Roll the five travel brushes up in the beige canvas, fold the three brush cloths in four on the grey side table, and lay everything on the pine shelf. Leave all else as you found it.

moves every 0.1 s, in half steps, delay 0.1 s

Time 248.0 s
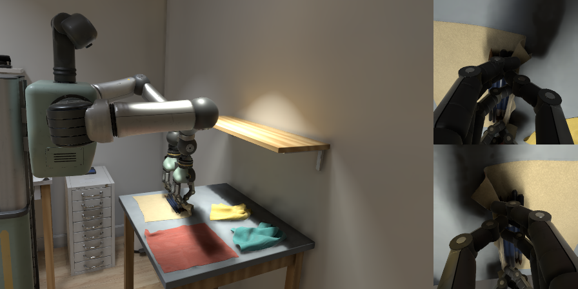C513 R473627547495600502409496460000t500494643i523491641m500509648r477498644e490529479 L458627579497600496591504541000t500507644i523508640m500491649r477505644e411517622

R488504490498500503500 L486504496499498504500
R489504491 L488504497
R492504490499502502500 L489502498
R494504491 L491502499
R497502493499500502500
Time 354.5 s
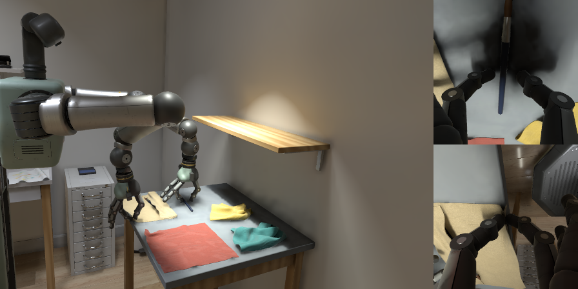C513 R430632517516599507410517460000t500490646i523578645m500507648r477578645e465526470 L476634566498600500592502538028t500524645i523398629m500478647r477397629e414535594

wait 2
L497500501
L496502499
L496504499
L496502499
L497498501
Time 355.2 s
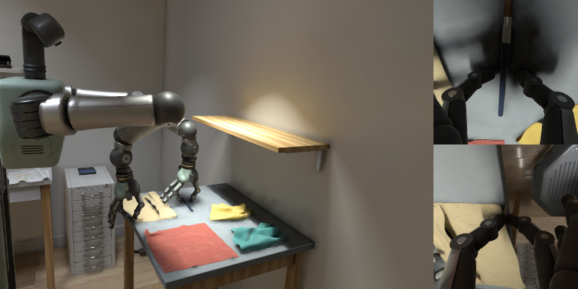C513 R430632517516599507410517460000t500490646i523578645m500507648r477578645e465526470 L476634566498600500592502538028t500523645i523398629m500478647r477397629e414536594

hold
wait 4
Lt500497500m500503500
Lt500494500m500506500
Lt500491500m500510500
Lt500495500m500506500
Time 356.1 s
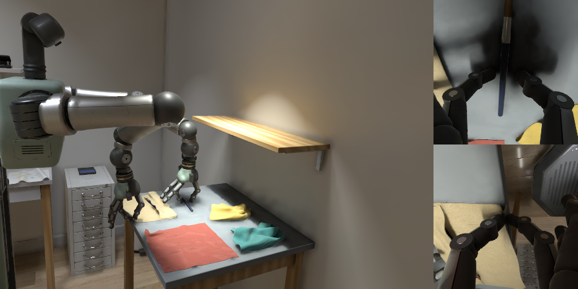C513 R430632517516599507410517460000t500490646i523578645m500507648r477578645e465526470 L476634566498600500592502538024t500522645i523398629m500480647r477397629e414536594

Lt500495500m500506500
Lt500495500m500504500
Lt500496499i500501501m500506498r500501501
Lt500493497i500502502m500511495r500503503
Lt500490496i500505504m500516493r500507505
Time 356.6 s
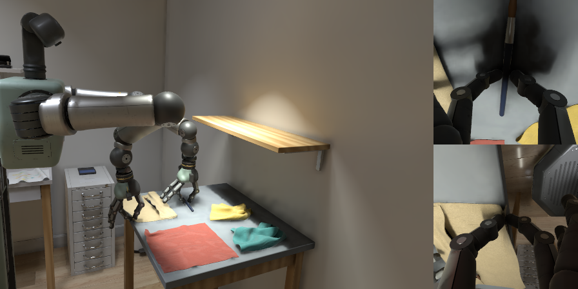C513 R430632517516599507410517460000t500490646i523578645m500507648r477578645e465526470 L476634566498600500592502538008t500514645i523398629m500489647r477397629e414535594

Li500506505m500513495r500508506
Lt500495498i500506505m500506498r500506505
Lt500498499i500506504m500502499r500507505
Li500506504r500507504
Lt500499500i500506504m500503499r500502502
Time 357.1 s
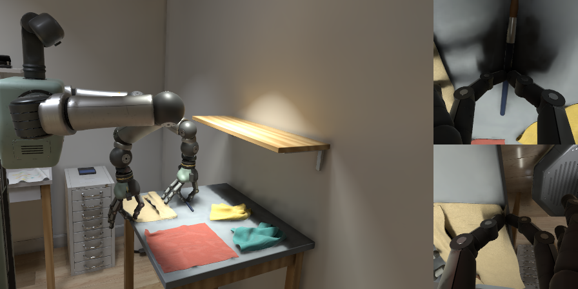C513 R430632517516599507410517460000t500490646i523578645m500507648r477578645e465526470 L476634566498600500592502538000t500510643i523404634m500495644r477405635e414535594

Lr500503502
Li500503502
Lt500498500i500503502r500498498
Lm500504499
hold
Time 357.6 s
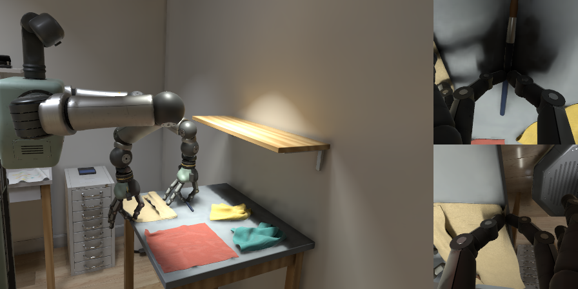C513 R430632517516599507410517460000t500490646i523578645m500507648r477578645e465526470 L476634566498600500592502538000t500510643i523411639m500494645r477415642e414535594

Li500502502r500494496
Lt500499500i500503502m500503500
Lt500501500i500501501m500501500
Li500498499r500496497
L497500501m500501500r500498499
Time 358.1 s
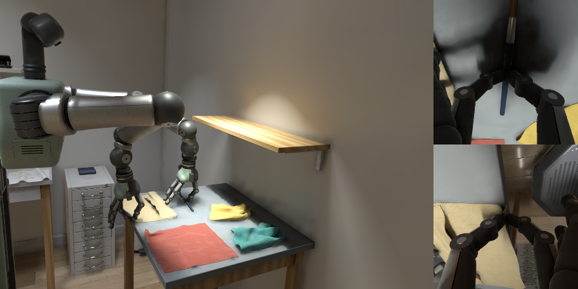C513 R430632517516599507410517460000t500490646i523578645m500507648r477578645e465526470 L476634566498600500592502538000t500510644i523414641m500494645r477408638e414535594

L497494501t500499500i500500499m500501500r500501500
L499488502t500499500i500502501m500499500r500502501
L497482501t500501500
L497476501t500504500i500494496m500494500r500496497
L497476501t500509501i500490493m500490501r500492494
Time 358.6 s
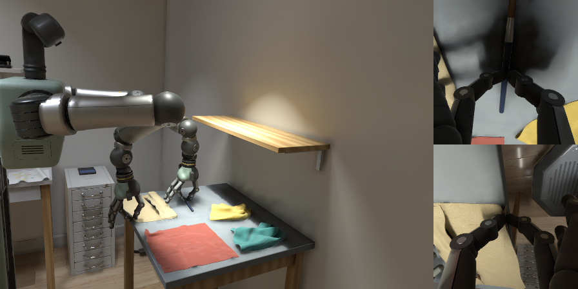C513 R430632517516599507410517460000t500490646i523578645m500507648r477578645e465526470 L476632566498600500592502538000t500510644i523413641m500493645r477409638e414534594

L497478501t500512501i500488492m500487501r500491493
L498486499t500511501i500491493m500488501r500492494
L498490499i500493495e503488492
Li500497497e501492496
L497496501i500496496r500499499
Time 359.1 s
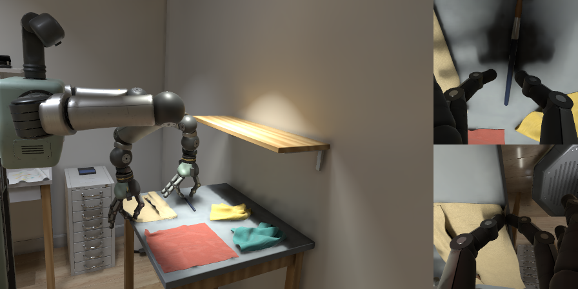C513 R430632517516599507410517460000t500490646i523578645m500507648r477578645e465526470 L476628566498600500592502538023t500521645i523401632m500480646r477400631e414531594

Lm500499500
hold
Lt500502500m500498500r500499499
Lt500511503m500490503
Lt500528505m500472504
Lt500541502m500459502
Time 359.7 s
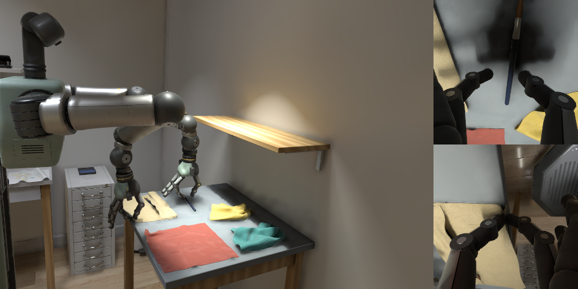C513 R430632517516599507410517460000t500490646i523578645m500507648r477578645e465526470 L476627566498600500592502538033t500526645i523401633m500475647r477398629e414530594

Lt500541498m500458497
hold
hold
Lt500509497
hold
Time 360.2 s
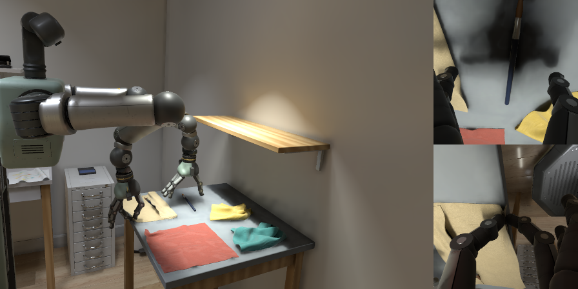C513 R430632517516599507410517460000t500490646i523578645m500507648r477578645e465526470 L476627566498600500592502538126t500571646i523401633m500427647r477397629e414530594

Lt500500499m500501500
Lt500490499m500505500
Lt500489499m500509500
Lt500489499m500511500
Lt500492500m500511500
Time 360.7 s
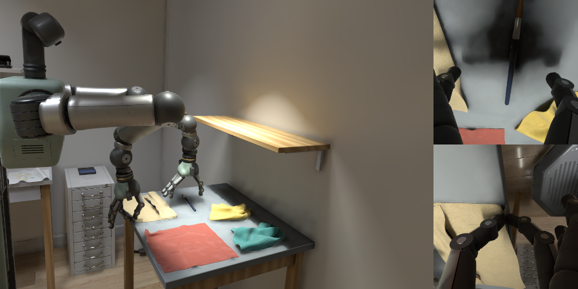C513 R430632517516599507410517460000t500490646i523578645m500507648r477578645e465526470 L476627566498600500592502538113t500564645i523401633m500433647r477397629e414530594

Lt500493500m500511500
Lt500494500m500511500
Lt500494500m500511500
Lt500494500m500511500
Lt500494500m500512495
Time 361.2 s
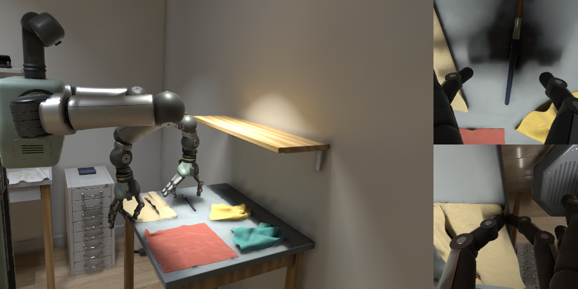C513 R430632517516599507410517460000t500490646i523578645m500507648r477578645e465526470 L476627566498600500592502538088t500556645i523401633m500450647r477397629e414530594

Lt500493500m500512491
Lt500492499m500511487
Lt500491497m500510488
Lt500491494m500510492
Lt500491491m500510496
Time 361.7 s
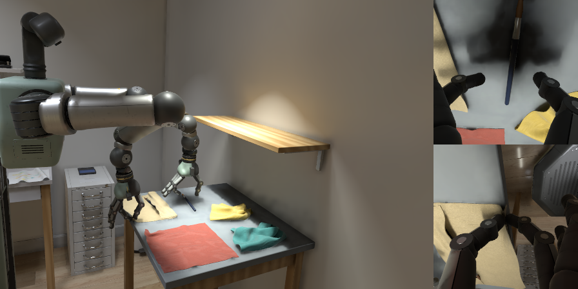C513 R430632517516599507410517460000t500490646i523578645m500507648r477578645e465526470 L476627566498600500592502538060t500546644i523401633m500468633r477397629e414530594

Lt500491488m500510499
Lt500490488m500506499
Lt500491492m500505500
Lt500492496
Lt500494499m500502500
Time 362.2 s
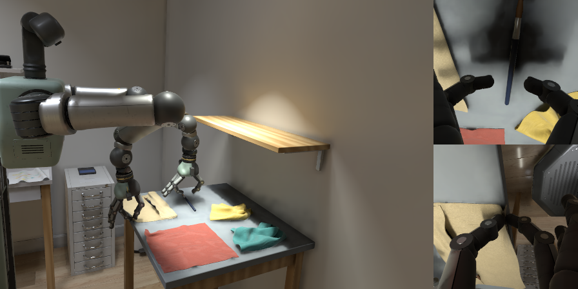C513 R430632517516599507410517460000t500490646i523578645m500507648r477578645e465526470 L476627566498600500592502538035t500531629i523401633m500478631r477397629e414530594

Lt500494501
Lt500496501
Lt500497500i500497497m500504499r500501501
Lt500499500i500496496m500501500r500501500
Lt500497500r500501500
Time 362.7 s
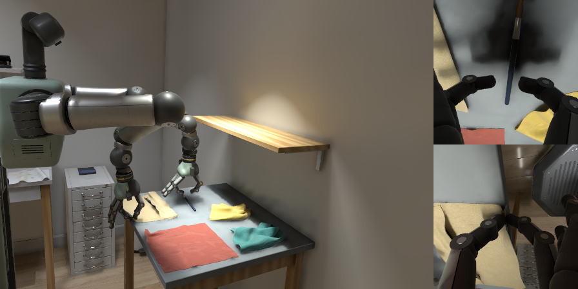C513 R430632517516599507410517460000t500490646i523578645m500507648r477578645e465526470 L476627566498600500592502538026t500525629i523402633m500481630r477398629e414530594

Lt500498499i500496496m500502499r500501500
Lt500497500i500498498m500499500r500499499
hold
Lt500499500
Li500498498r500500501
Lr500500501
Li500497497
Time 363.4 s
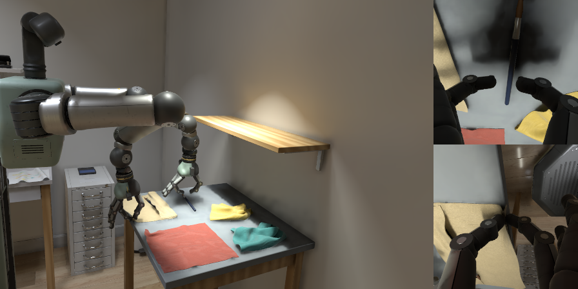C513 R430632517516599507410517460000t500490646i523578645m500507648r477578645e465526470 L476627566498600500592502538023t500522629i523404635m500481630r477397629e414530594

hold
Li500495496
hold
hold
Li500496497r500500499
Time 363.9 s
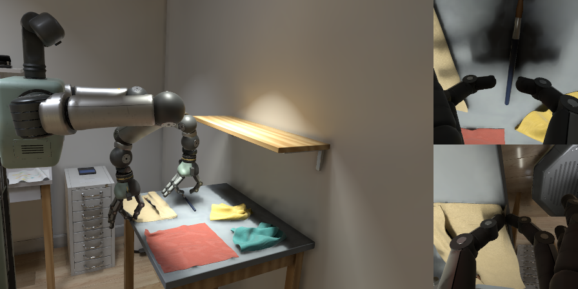C513 R430632517516599507410517460000t500490646i523578645m500507648r477578645e465526470 L476627566498600500592502538023t500522629i523402633m500481630r477398630e414530594

Li500496496
Lr500499499
Lr500496496
Lr500496496
hold
Lr500498498
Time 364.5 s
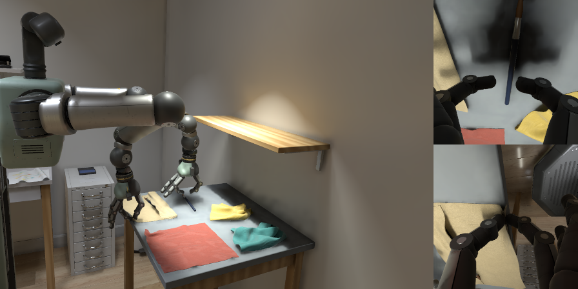C513 R430632517516599507410517460000t500490646i523578645m500507648r477578645e465526470 L476627566498600500592502538023t500522629i523398629m500481630r477400632e414530594

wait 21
L499504502t500503500m500496500
L501510503
L503516502t500503500
L505518503497500501500
L505522503
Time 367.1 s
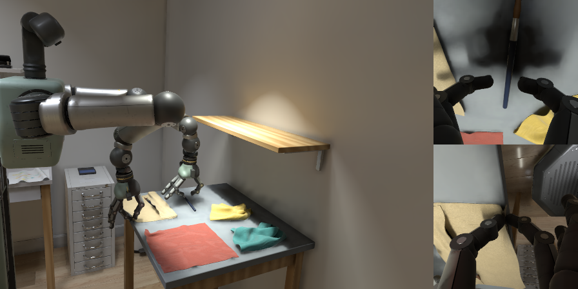C513 R430632517516599507410517460000t500490646i523578645m500507648r477578645e465526470 L478630567498600500592502538030t500524629i523397629m500477630r477401632e414532593

L505522503500502500500
L503518502
L503516502
L503512502
L501508503
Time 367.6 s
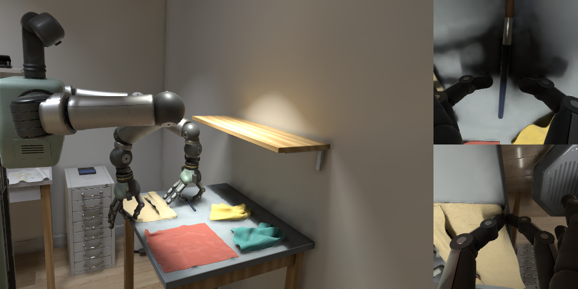C513 R430632517516599507410517460000t500490646i523578645m500507648r477578645e465526470 L479636567497600499593503537030t500525629i523397629m500477630r477401632e415536590

hold
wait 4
L496498499
hold
hold
hold
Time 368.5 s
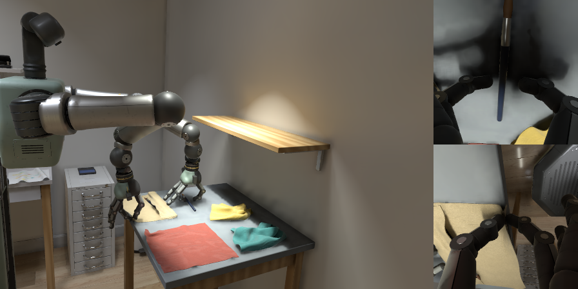C513 R430632517516599507410517460000t500490646i523578645m500507648r477578645e465526470 L480637568497600499593503537030t500525629i523397629m500477630r477401632e415537590

L496500499
L496504499
L497506501499502502500
L497506501
L498506499
L497506501
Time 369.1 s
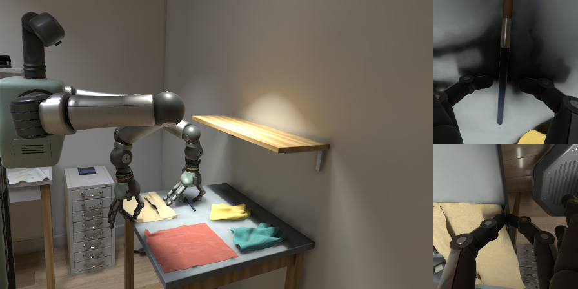C513 R430632517516599507410517460000t500490646i523578645m500507648r477578645e465526470 L480638568496600498593504537030t500525629i523397629m500477630r477400632e416538589

L497508501r500496496
L497498501
L496496499t500501501r500496496
Lr500497497
hold
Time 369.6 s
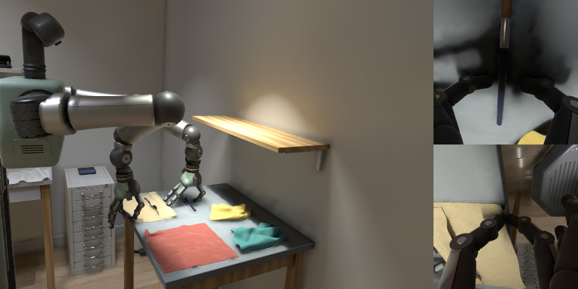C513 R430632517516599507410517460000t500490646i523578645m500507648r477578645e465526470 L480639568497600499593504537031t500525629i523397629m500477630r477400632e416538588

Lr500497498
hold
Lt500498500m500502500
Lt500495500m500505500
hold
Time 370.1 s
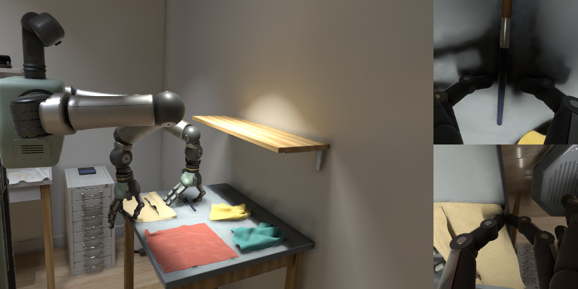C513 R430632517516599507410517460000t500490646i523578645m500507648r477578645e465526470 L480639568497600499593504537030t500525629i523397629m500477630r477398630e416538588

Lt500496500m500505500
Lt500497500m500505500
Lt500497500m500505500
Lt500497500m500505500
Lt500497500m500505500
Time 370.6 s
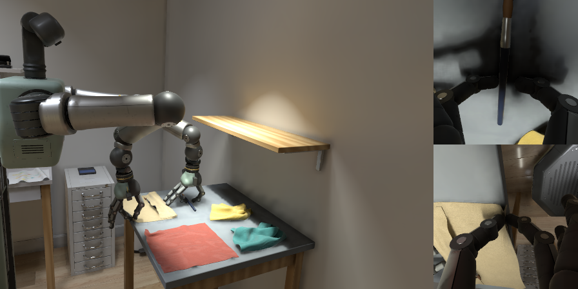C513 R430632517516599507410517460000t500490646i523578645m500507648r477578645e465526470 L480639568497600499593504537018t500520629i523397629m500484630r477398629e416538588

Lt500496500m500505500
Lt500496500m500505500
Lt500496500m500505500
Lt500496500m500505500
Lt500500499m500501500
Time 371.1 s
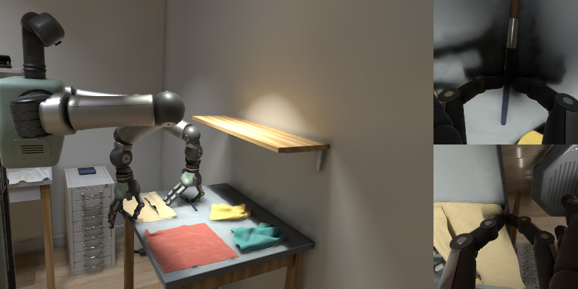C513 R430632517516599507410517460000t500490646i523578645m500507648r477578645e465526470 L480639568497600499593504537007t500515629i523397629m500491631r477398629e416538588

Lt500498499i500501502m500504498r500501501
Lt500496497i500505504m500507496r500506505
L497502501i500506505
Li500508507r500506505
L496502499t500496498i500507505r500506505
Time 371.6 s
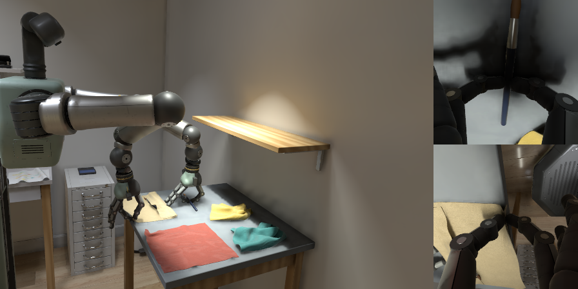C513 R430632517516599507410517460000t500490646i523578645m500507648r477578645e465526470 L480639568497600499593504537004t500514629i523404635m500492630r477402633e416538588

Lr500506505
L497500501r500506505
hold
Li500505503r500504503
hold
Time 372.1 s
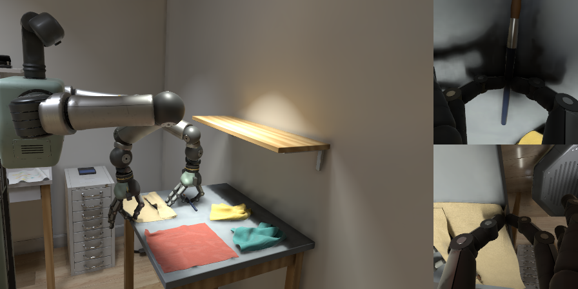C513 R430632517516599507410517460000t500490646i523578645m500507648r477578645e465526470 L479638567496600498593505537004t500514629i523407637m500493630r477404635e416539588

hold
Li500506504
L499500502
hold
hold
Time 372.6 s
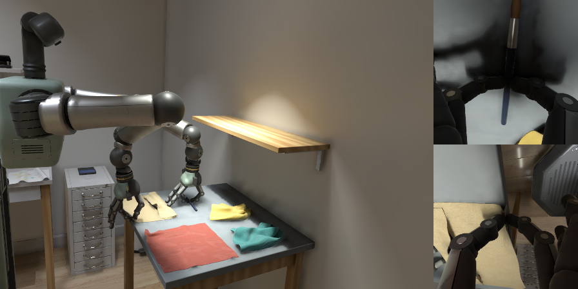C513 R430632517516599507410517460000t500490646i523578645m500507648r477578645e465526470 L479638567496600498593505537004t500514629i523408638m500493630r477405635e416539588

hold
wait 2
Li500507504r500505504
hold
L499500502
hold
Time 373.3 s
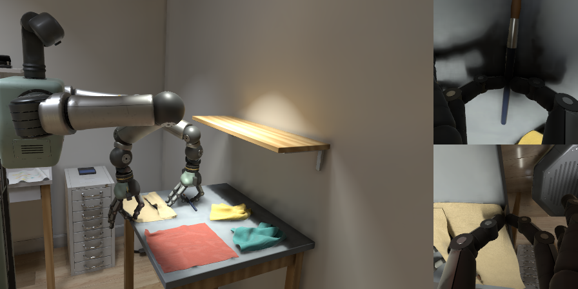C513 R430632517516599507410517460000t500490646i523578645m500507648r477578645e465526470 L479638567495600498593505537004t500514628i523410639m500493630r477406636e416538588

Li500507504r500505503
hold
hold
L497496501501500498500
L499492502501500496500i500507504
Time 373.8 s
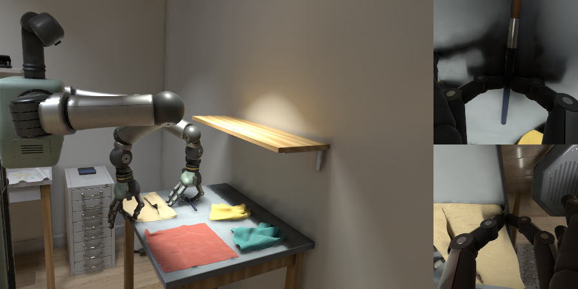C513 R430632517516599507410517460000t500490646i523578645m500507648r477578645e465526470 L479638567495600498593506537004t500514628i523412640m500493630r477409639e416538588

L500488500i500507504
L497484501502500497500
L496482499
L496482499
L497486501
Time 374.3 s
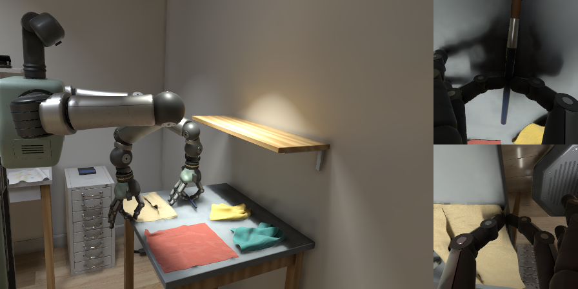C513 R430632517516599507410517460000t500490646i523578645m500507648r477578645e465526470 L479634567497600498593504537004t500514628i523420644m500493630r477416643e415536590

L497492501
L496494499
hold
hold
hold
R498498499503500502500 L492492497
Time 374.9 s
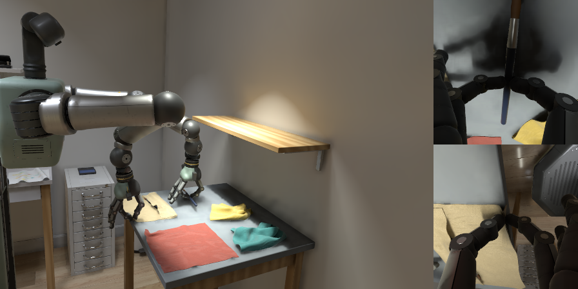C513 R430632517516599507410517460000t500490646i523578645m500507648r477578645e465526470 L479633567497600499593504537004t500514628i523420645m500493630r477416643e415535591

R498498499506498506500 L486484496
R498500499508498510500 L480478494
R499500497508498510500 L476476494
R501498498510498511500 L471482490
R500498500510498511500 L468492491
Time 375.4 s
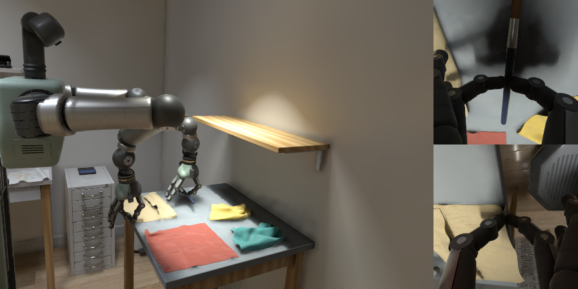C513 R430633517510599511409514460000t500490646i523578645m500507648r477578645e466527461 L476630566497600499593503537004t500514628i523420645m500493630r477416643e414532595

R499500497509498508500 L466496490500498500500
R499500497509498508500 L463498487e492490519
R498498499509498508500 L458498487499496502500e492480516
R500498500507500507500 L457498486499494502500
R498498499507500507500 L457500486499494502500
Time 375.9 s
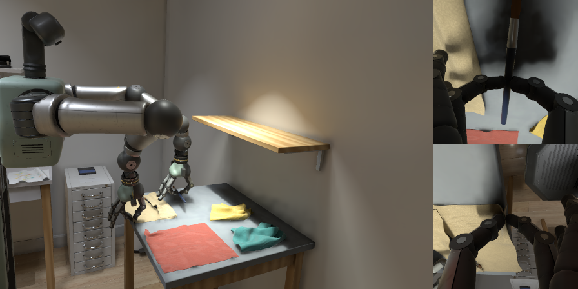C513 R431632517500598521409509459000t500490646i523578645m500507648r477578645e465530446 L466628563497600499592504538004t500514628i523420645m500493630r477416643e411528601

R500498500507498507500 L457498486499494502500
R498498499506498506500 L455498485499494502500
R498498499507500504500 L455498485499494502500
R497498501507500504500 L456500483499496502500
R498500499504500505500 L458500484500496500500e496490507
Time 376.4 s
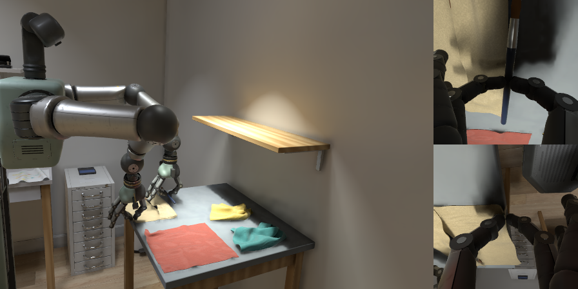C513 R431632517495596527409506459000t500490646i523578645m500507648r477578645e464532437 L455628559495600498590505544004t500514628i523420645m500493630r477416643e408528607

R498500499504500505500 L459500485499496502500e496480507
R498498499505500503500 L459500485499494502500e496488507
R498498499503500502500 L458504484499494502500
R497498501503500502500 L458506484499496502500
R499498502503500502500 L459506485499496502500
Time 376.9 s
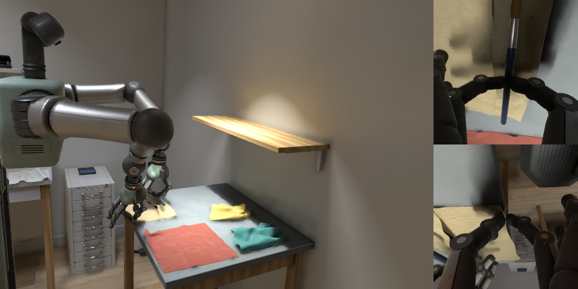C513 R431632517491595531409504459000t500490646i523578645m500507648r477578645e462533432 L444629554495600497588506548004t500514628i523420645m500493630r477416643e407526609

L459508485
R498498499502500501500 L462512485
L466514487
L470516487
L473518490
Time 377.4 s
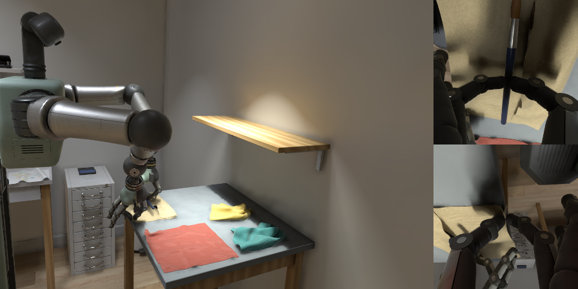C513 R431632517489594533409504459000t500490646i523578645m500507648r477578645e461534430 L434632550494600497587507549004t500514628i523420645m500493630r477416643e406529611

L480516494
L486512496
L492506497
L496502499
hold
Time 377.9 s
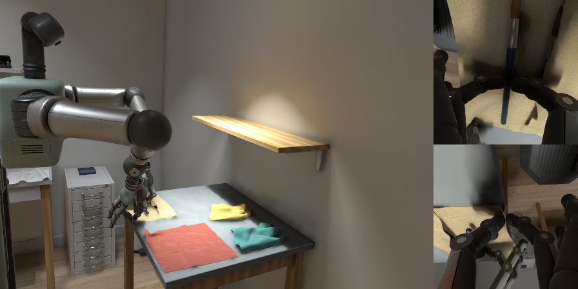C513 R431632517489594533409504459000t500490646i523578645m500507648r477578645e461534430 L430636548494600497587507549004t500514628i523420645m500493630r477416643e407532611

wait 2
L497498501500498500500
L497500501
L497504501
L497506501
L498504499
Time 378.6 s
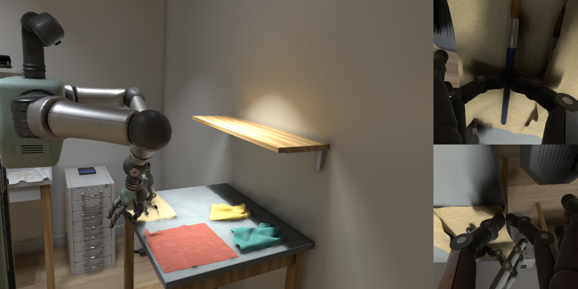C513 R431632517489594533409504459000t500490646i523578645m500507648r477578645e461534430 L430636548494600497586507550004t500514628i523420645m500493630r477416643e407533611

L500504500
L499506502
L497506501
L497504501
L497498501
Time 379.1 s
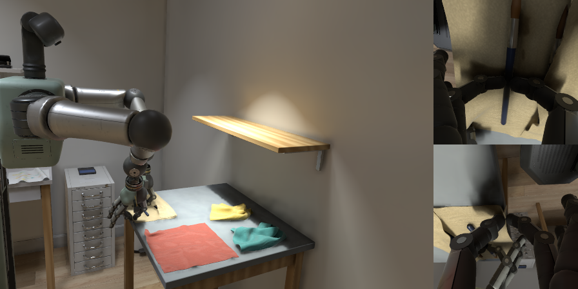C513 R431632517489594533409504459000t500490646i523578645m500507648r477578645e461534430 L430638548494600497586507550004t500514628i523420645m500493630r477416643e407534610

Lt500497499i500498499r500493496
hold
hold
Lt500496499i500501500m500507497r500497498
hold
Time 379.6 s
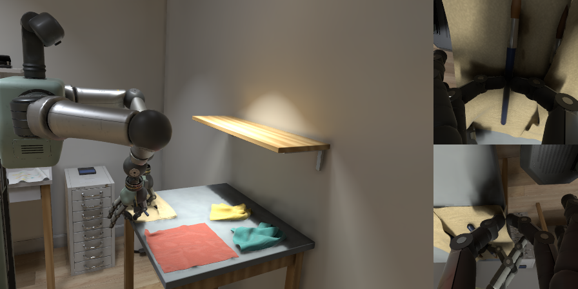C513 R431632517489594533409504459000t500490646i523578645m500507648r477578645e461534430 L430638548494600497586507550004t500514628i523419644m500493630r477412641e407534610

Lt500496498
Lt500498498i500495498m500503497r500496497
L497500501t500501500i500485491m500497499
Lt500504500i500481488m500492500r500489492
Li500484488m500491500r500489492
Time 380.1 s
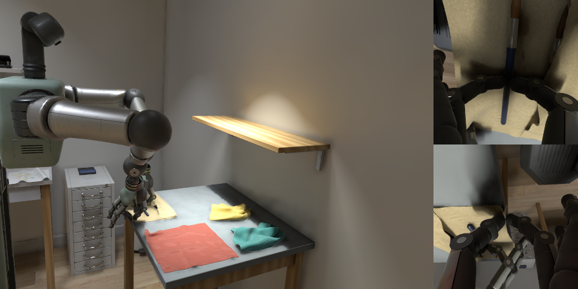C513 R431632517489594533409504459000t500490646i523578645m500507648r477578645e461534430 L430638548494600497586507550004t500514628i523415642m500492630r477411640e407534610

Lt500504500i500488491m500492500
Lt500502500i500494495m500496500r500496497
Lm500499500r500495495
hold
Li500499499
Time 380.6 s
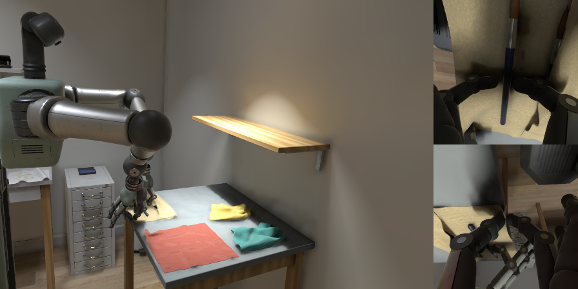C513 R431632517489594533409504459000t500490646i523578645m500507648r477578645e461534430 L430638548494600497586507550017t500518629i523398630m500483630r477401632e407534610

Lr500498498
Li500497497
Lr500498498
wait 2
L497488501r500498498
L497478501
L499470502501500496500r500497497
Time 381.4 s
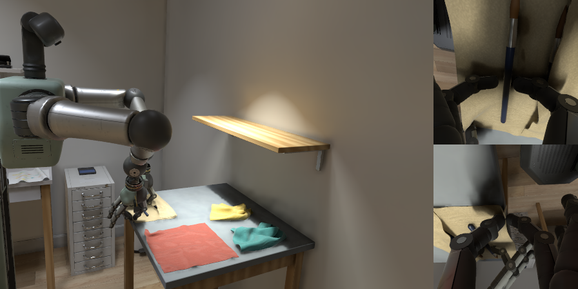C513 R431632517489594533409504459000t500490646i523578645m500507648r477578645e461534430 L430637548494600497586507550017t500518629i523400631m500483630r477404635e407533611

L502464501504500491500
L502466501505500489500r500495496
L503470502506500487500
L502476504505500489500
L501480503504500491500r500496496
